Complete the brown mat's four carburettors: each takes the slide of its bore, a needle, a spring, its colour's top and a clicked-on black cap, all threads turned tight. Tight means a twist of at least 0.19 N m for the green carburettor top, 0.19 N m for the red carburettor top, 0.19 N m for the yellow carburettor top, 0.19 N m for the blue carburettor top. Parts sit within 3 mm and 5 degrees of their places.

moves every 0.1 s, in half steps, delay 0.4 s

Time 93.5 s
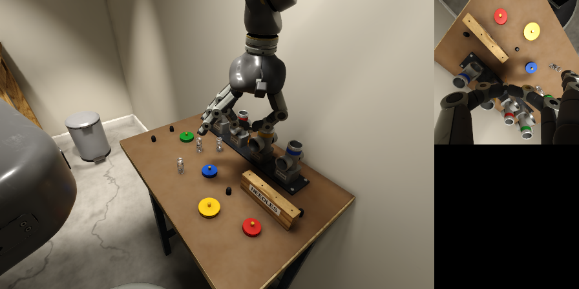C538 R522570361501600500401501514004t500483658i530609669m500511660r470613666e499431296

R475480612501500498500
R474484611
R476492607
R479504597
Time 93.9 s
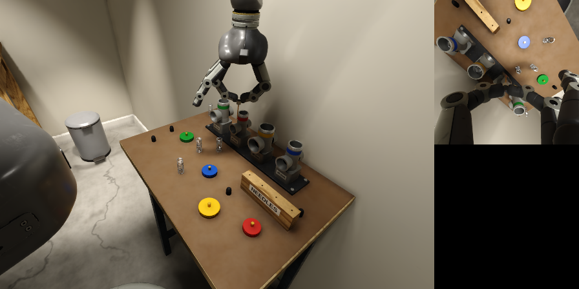C538 R516564389500600500401501514004t500483658i530606670m500511660r470606670e499437313

R486520568
R493528535
R498520513501500498500
hold
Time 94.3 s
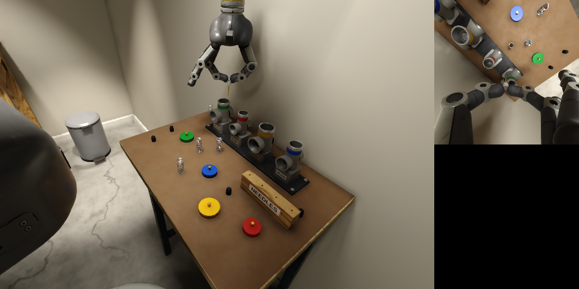C538 R511561411501600499401501514004t500483658i530606671m500511660r470606670e497443326

hold
hold
R501516498
R501534498497500500500
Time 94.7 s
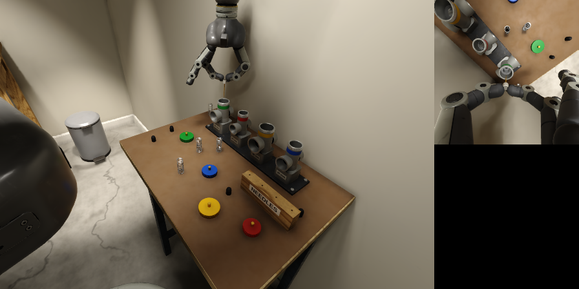C538 R509566421501600499401501514004t500483658i530606671m500511660r470606670e496450335

R498546499
R500550500
R501548498e513530510
R500540500e512526507
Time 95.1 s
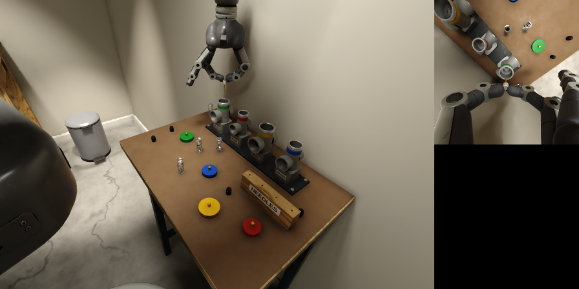C538 R509567421502600500401502514004t500483658i530606671m500511660r470606670e497451335

R500530500
R500520500
R500512500
R500504500
